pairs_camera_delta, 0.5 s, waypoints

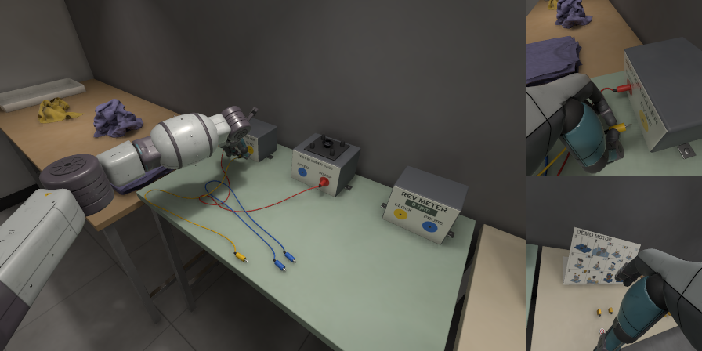R 457 102 214, 1 80 60, 96 -18 22, 119, tips 21 -14 152, 30 130 154, 6 130 155. L -90 -74 1073, 37 59 72, 79 21 -57, 0, tips 25 -42 133, 27 -69 136, 9 -56 80. Base. Camera 1485, -1 -80 -60

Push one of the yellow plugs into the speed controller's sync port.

R: position x=+0 y=+0 z=+0 thumb thumb_x=+0 thumb_y=+0 thumb_z=+0 | L: position x=+10 y=-13 z=+11 rotation rx=+0.6 ry=+1.9 rz=+0.8 grip=-1 thumb thumb_x=+0 thumb_y=-4 thumb_z=-2 index index_x=+1 index_y=+4 index_z=-3 middle middle_x=+0 middle_y=+0 middle_z=+0
